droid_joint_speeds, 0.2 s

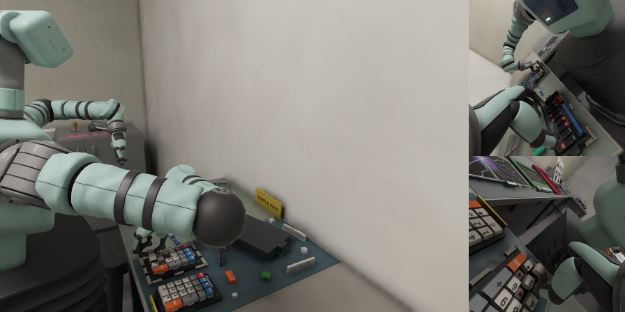R joints 65 68 -69 129 142 -102 -66, 277 -196 836, 0 0 -100, -98 21 0, 5, tips 15 26 90, 16 50 92, 5 37 54. L joints 56 86 -39 128 141 -77 -25, 361 198 955, 0 0 -100, 14 99 0, 17, tips 14 -19 91, 14 -60 92, 5 -37 62. Torso joints 196. Base. Camera 22 -784 1297, 64 71 -30, 75 -67 2

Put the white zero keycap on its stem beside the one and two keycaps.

[-0.01, 0.00, 0.00, -0.01, -0.02, 0.00, -0.01, 1.00, 0.000, 0.000, 0.000, 0.000, 0.000, 0.000, 0.000, 0.000, 0.000, 0.00, 0.00, 0.00, 0.00, 0.00, 0.00, 0.00, 0.79, 0.000, 0.000, 0.000, 0.000, 0.000, 0.000, 0.000, 0.000, 0.000, 0.000, 0.000, 0.000, 0.00]
